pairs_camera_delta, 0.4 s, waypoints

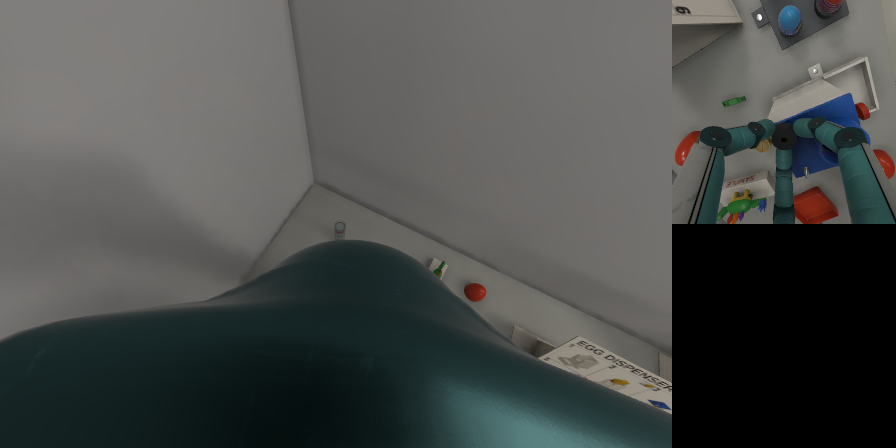R 436 408 713, 6 43 90, -100 10 2, 23, tips 0 -20 152, 18 10 153, -17 10 152. Base. Camera 962, 0 -42 -91

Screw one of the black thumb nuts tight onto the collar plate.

position x=+0 y=+0 z=+0 grip=+8 thumb thumb_x=+0 thumb_y=-4 thumb_z=-1 index index_x=+4 index_y=+2 index_z=-1 middle middle_x=-4 middle_y=+2 middle_z=-1 | base forward=+0 left=+0 turn_left=+0.0
